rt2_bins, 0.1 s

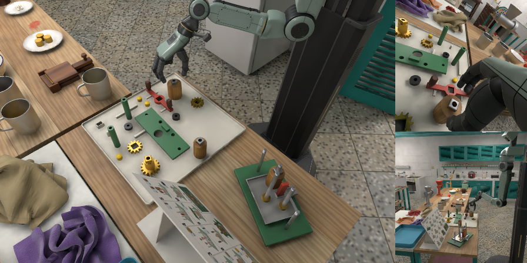R 481 -242 117, 2 7 -100, 97 -24 0, 65, tips 20 14 149, 31 98 150, 8 98 150, -13 48 79. Base. Camera 885 490 823, -36 -50 -79, -81 58 0

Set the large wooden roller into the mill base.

0 128 128 123 128 128 128 110 128 128 128 128 128 128 128 128 128 128 128 128 128 128 128
